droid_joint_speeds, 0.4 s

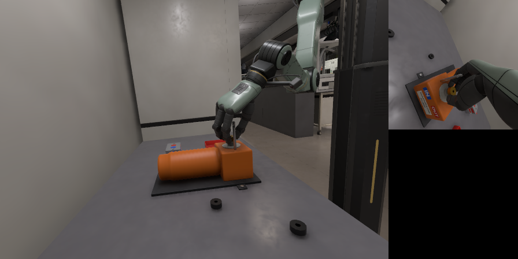R joints -61 11 99 -27 -78 10, 426 430 128, 22 -25 -94, 74 68 0, 19, tips 18 38 148, 31 76 149, 8 76 149, -13 49 76. Torso joints 771. Camera 391 964 260, 27 -94 -19, -96 -26 -10

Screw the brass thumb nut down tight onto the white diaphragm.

[-0.16, 0.46, -0.67, -0.56, -0.74, 1.40, 0.96, 0.000, 0.000, 0.000, 0.000, -0.004, -0.001, 0.000, 0.000, 0.000, 0.000, 0.001, -0.010, 0.000]
